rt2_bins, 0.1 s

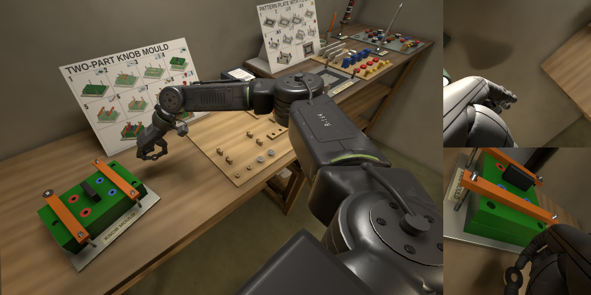R 567 -150 65, -1 1 -100, 30 95 0, 10, tips 14 23 91, 15 53 92, 5 38 54, -9 35 48, -18 35 43. L 476 342 346, 0 0 -100, -100 0 0, 81, tips 13 10 103, 18 -89 104, 3 -90 105, -11 -90 102, -24 -88 86. Base. Head -38 46. Camera 116 -50 536, 55 -43 -72, -62 -78 0

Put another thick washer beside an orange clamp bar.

0 137 144 135 128 129 131 255 128 128 128 128 128 128 128 128 128 128 128 128 128 128 128 128 128 128 128 128 128 0 128 128 128 128 128 128 128 128 128 128 128 128 128 128 128 128 128 128 128 128
